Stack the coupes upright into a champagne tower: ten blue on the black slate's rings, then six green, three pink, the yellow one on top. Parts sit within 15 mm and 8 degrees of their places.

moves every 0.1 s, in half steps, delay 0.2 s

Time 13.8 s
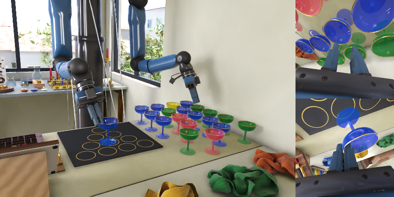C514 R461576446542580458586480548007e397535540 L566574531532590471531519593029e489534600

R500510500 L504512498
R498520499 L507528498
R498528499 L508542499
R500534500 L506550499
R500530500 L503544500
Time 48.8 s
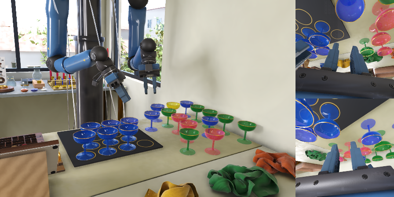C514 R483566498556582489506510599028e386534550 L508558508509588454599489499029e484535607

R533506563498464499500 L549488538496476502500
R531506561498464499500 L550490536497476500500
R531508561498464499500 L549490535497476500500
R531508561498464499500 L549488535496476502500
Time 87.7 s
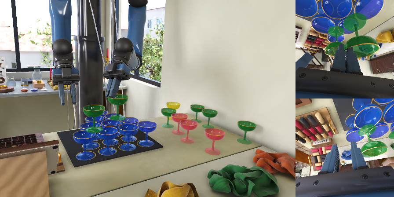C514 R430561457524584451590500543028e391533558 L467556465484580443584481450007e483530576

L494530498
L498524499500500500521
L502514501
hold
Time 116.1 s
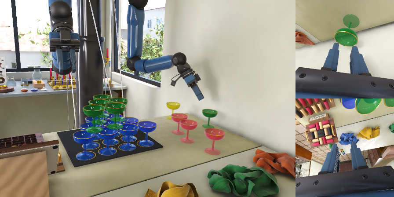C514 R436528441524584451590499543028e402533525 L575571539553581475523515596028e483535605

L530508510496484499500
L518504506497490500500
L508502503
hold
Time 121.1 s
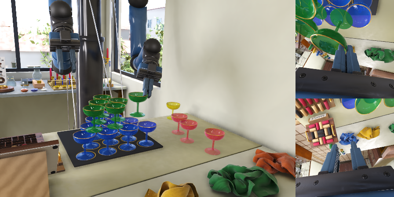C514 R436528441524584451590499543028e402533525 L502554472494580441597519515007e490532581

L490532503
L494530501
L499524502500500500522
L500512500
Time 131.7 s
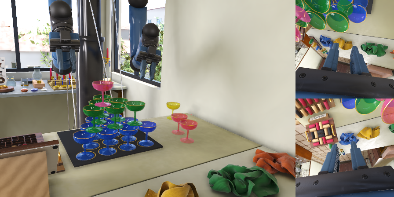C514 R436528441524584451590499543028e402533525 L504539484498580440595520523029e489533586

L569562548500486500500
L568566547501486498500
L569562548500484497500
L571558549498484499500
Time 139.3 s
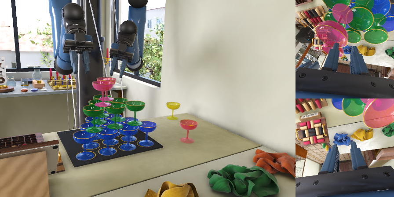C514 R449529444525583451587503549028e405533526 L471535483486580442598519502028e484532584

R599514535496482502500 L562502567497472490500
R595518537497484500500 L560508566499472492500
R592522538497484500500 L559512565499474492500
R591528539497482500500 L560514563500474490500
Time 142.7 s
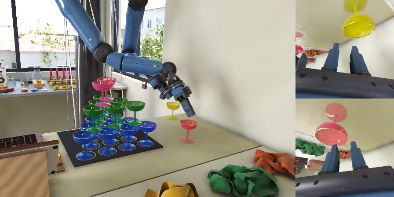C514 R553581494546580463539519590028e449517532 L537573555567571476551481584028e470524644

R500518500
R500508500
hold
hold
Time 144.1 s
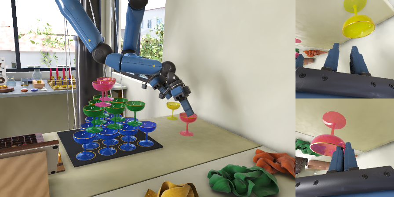C514 R552577494546581463539519590007e448518532 L536573555566571476551481584028e470524644

R444420488
R440424487500504500500
R437426484
R434428485498504499500
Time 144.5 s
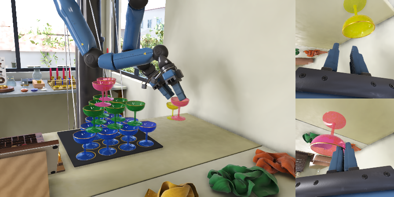C514 R540559492545581462541519589007e438524533 L536573555566571476551481584028e470524644

R429432484498504499500
R425438480499506502500
R422446481499506502500
R416456478500506500500
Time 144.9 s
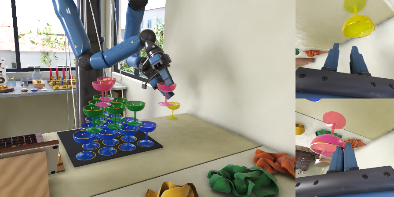C514 R525543488545580461543519588007e429528533 L536573555566571476551481584028e470524644

R410468476500506500500
R407478474499506502500
R408484475499506502500
R421490478
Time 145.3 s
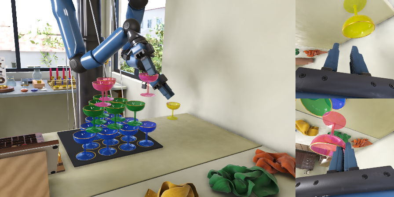C514 R506535484543580459547519586007e420531533 L536573555566571476551481584028e470524644

R436496481500504500500
R457500487500504500500
R475500493
R490498497
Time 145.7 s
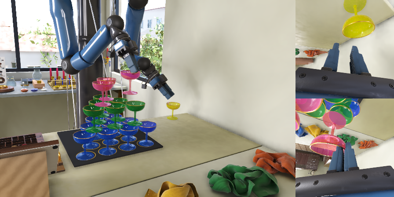C514 R490533479542580458550519585007e410533535 L536573555567571476551481584028e470524644

hold
hold
R500500500
R497502500 L500502500
R494508501 L506512499
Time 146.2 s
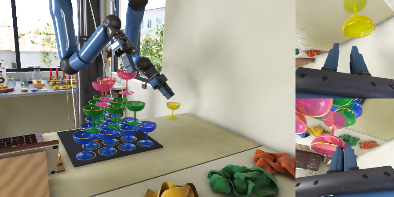C514 R488533479541581458550519584007e408534536 L536573555567571476551481584028e470524644

R489516502 L508526499
R489528502 L506540499
R489536502 L503548500501500498500
R494532501 L502544501
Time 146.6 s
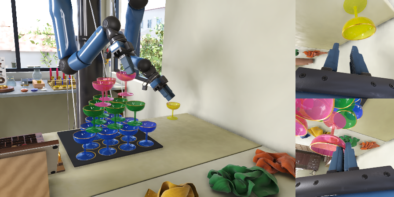C514 R486535479541581457550519584007e406534537 L537576555567571476550481584028e470524643

R497524500498502499521 L502532501500500500472
R500514500 L500518500
L500508500
R500500500
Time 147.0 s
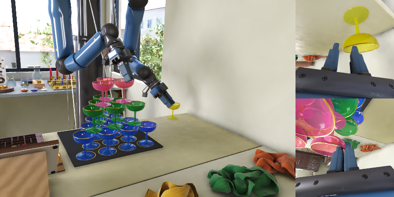C514 R485542479541580457551519584007e401534540 L538586555567570476550481584028e470525641

hold
hold
hold
hold
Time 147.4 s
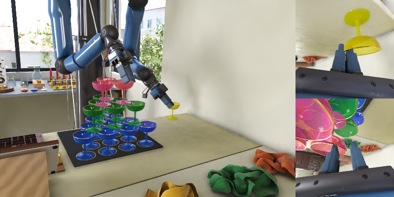C514 R485543479541580457551519584028e400534540 L538587555567570476550481584007e470525641

hold
R500494500 L500490500
R500486500 L498478499
R500476500 L488464489500506500500
R497468500 L478450476500512500500
R488460499502502501500 L466436462500520500500
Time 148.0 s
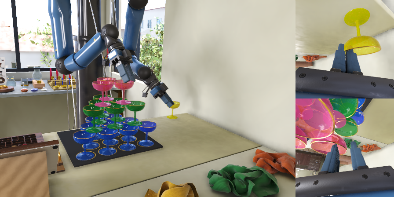C514 R485541479541580457551519584028e401534540 L538584555567571476550481584007e470525642

R478456493504508501500 L456426449500526500500
R467460487506512499500 L449426441500528500500
R457468484506514499500 L448428440500530500500
R452474484506516499500 L446428439500532500500
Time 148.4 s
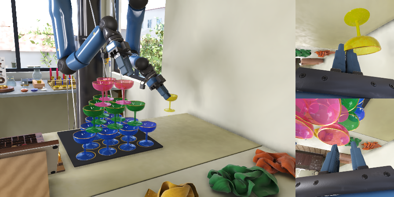C514 R482533478540581457553518583028e405534537 L531571547562571467562481576007e475524644

R451478482506518499500 L445430440500532500500
R447484480504518498500 L446432439500532500500
R446492479504516498500 L445434438500532500500
R446500479506516499500 L443434436500532500500
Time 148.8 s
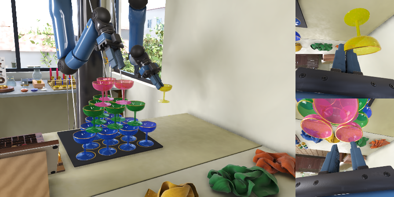C514 R472527475536582456563514577028e405534535 L519555534553571453578481560007e483527640

R447506477503516500500 L441436435498532499500
R450514477503516500500 L440438437498534499500
R450518480504514498500 L440440437500534500500
R450520480502514497500 L440444437500534500500
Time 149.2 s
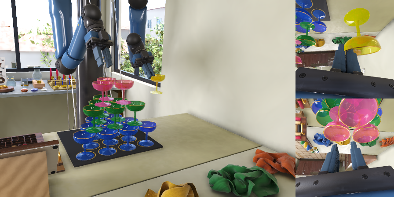C514 R460526470531583454572511569028e402534536 L506541520540571442590481539007e486531627

R451524478501514498500 L439446438500536500500
R453526479501512498500 L438448443500536500500
R453528482501512498500 L438450443500534500500
R455530483502514497500 L438452445500534500500
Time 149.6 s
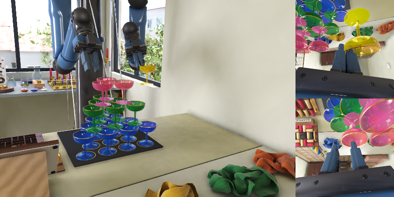C514 R449531465528584453579508561028e397535541 L492528506523571433597481513007e486534609

R455530483501514496500 L439456448500536500500
R457532484501514496500 L442460448500536500500
R459532484501514496500 L442466448500534500500
R465528486501512496500 L440472447499534502500
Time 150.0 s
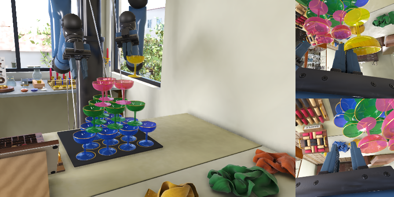C514 R439538461525584452585505553028e394534547 L479518493504571430597481487007e483534590

R473524489502510497500 L442480448499534502500
R483516492501506498500 L450488454498530499500
R491510496501504498500 L461494462498524499500
R496504499 L474498475500516500500
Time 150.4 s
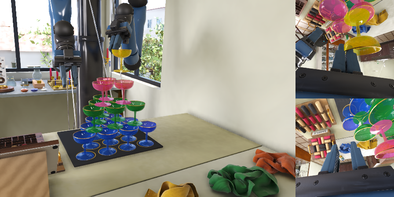C514 R432544458524584451590501545028e393534552 L465512482485571431590481462007e481530575

L485500486499508502500
L494500495499504502500
hold
hold
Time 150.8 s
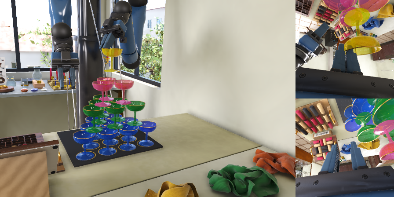C514 R430546457523584451590500543028e393534552 L459512475476571433585481450007e480528569

hold
L499508502
L498520503
L498530503
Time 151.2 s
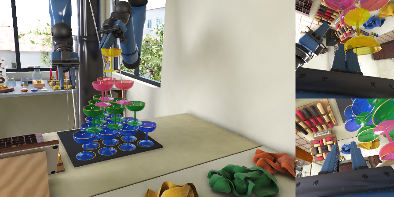C514 R430546457523584451590500543028e393534552 L459512475476571433584481449007e480528569

L498532503498500499500
L499528502
L499522502500500500521
L502514501
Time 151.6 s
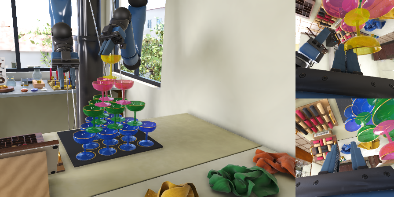C514 R430546457523584451590500543028e393534552 L458519476476571433584481449007e481529574

hold
L500502500
hold
hold
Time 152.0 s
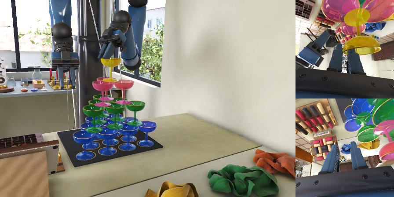C514 R430546457523584451590500543028e393534552 L458521476476571433584481449016e481530576

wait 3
R496496495 L500490500
R491494488 L500478500
R486492479 L503462502
R482488474 L512450507497500500500
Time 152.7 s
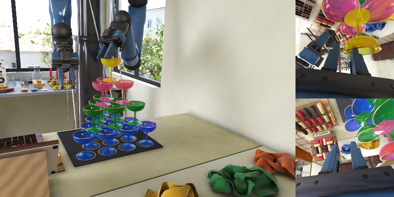C514 R430545457523584451590500543028e393534552 L458520476476571433584481449028e481530576

R477486467 L535446520495502504500
R475484463 L559450535491502506500
R475482463 L573460543490502507500
R477480465 L579474545490504507500
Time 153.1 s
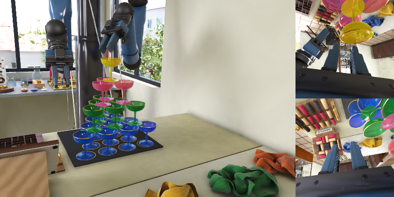C514 R426543451524584451590500543028e395534547 L462510478475569432584481449028e482529572

R479484469 L582490545488504506500
R481488475499500502540 L581502542488502506540
R488490483500500500540 L570504536491500506540
R494494491500500500540 L554504528492500504540
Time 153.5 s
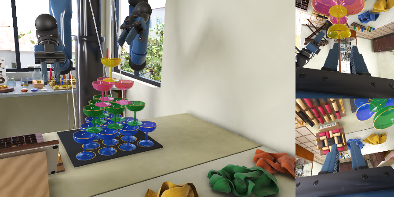C514 R421539443523584451590500543028e397534538 L479504488470561427584481449028e489531579

R498498496500500500540 L535504520495502504540
R498498499500500500540 L522502511498500503540
R498500499500500500540 L509500504500500500540
R500500500500500500539 L502500501500500500530
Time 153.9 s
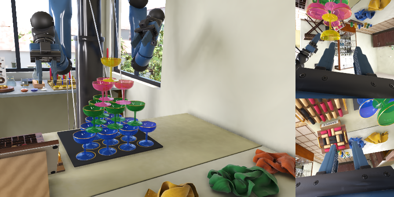C514 R419538441524584451590500543041e397534535 L492505494467555424584481449050e491533588

hold
hold
hold
hold
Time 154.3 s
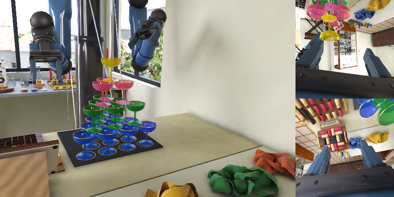C514 R419538440524584451590500543072e397534535 L493505495466555423584481450094e492533589

hold
hold
hold
hold
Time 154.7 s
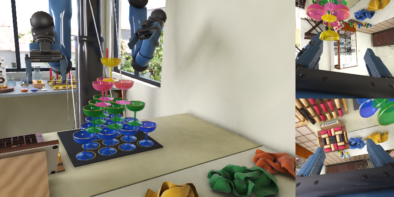C514 R419538440524584451590500543094e397534535 L493505495467555423584481450094e492533589

hold
hold
hold
hold
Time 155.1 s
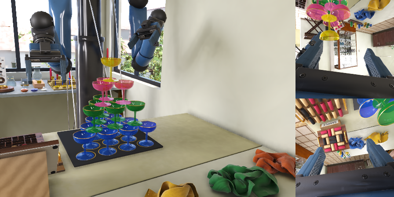C514 R419538440524584451590500543094e397534535 L493505495467555423584481450094e492533589

hold
hold
hold
hold
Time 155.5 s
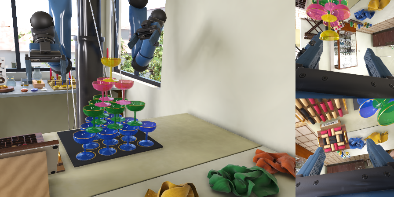C514 R419538440524584451590500543094e397534535 L493505495467555423584481450094e492533589

done
